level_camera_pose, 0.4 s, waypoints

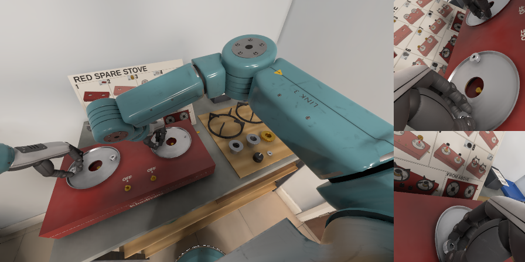R -141 363 292, -3 100 1, 41 0 91, 8, tips 13 33 124, 23 59 125, 6 52 123. L -371 363 192, -3 100 1, -41 0 -91, 8, tips 18 -34 123, 23 -54 125, 5 -59 125. Base. Head -23 46. Camera 1276, 0 72 70, 100 0 0
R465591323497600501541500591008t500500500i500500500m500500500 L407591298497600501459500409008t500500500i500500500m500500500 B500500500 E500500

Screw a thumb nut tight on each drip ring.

R464590323497600501541501591008t500499500i501501500m500501500 L407590298496600501459499409009t500501500i500499500m500499500 E501500
